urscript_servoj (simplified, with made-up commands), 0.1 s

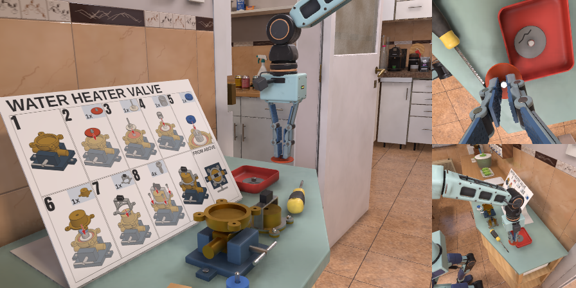R joints 47 28 38 100 -21 59 -83, 493 -146 929, 0 -1 -100, 99 -13 0, 10. Torso joints 285. Base. Camera 240 718 1157, 44 -87 -23, -90 -44 -3
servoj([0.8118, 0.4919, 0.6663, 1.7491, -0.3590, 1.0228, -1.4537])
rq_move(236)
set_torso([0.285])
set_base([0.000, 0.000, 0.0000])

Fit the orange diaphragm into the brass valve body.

servoj([0.7608, 0.4460, 0.7151, 1.7953, -0.3322, 1.0273, -1.3599])
rq_move(239)
set_torso([0.283])
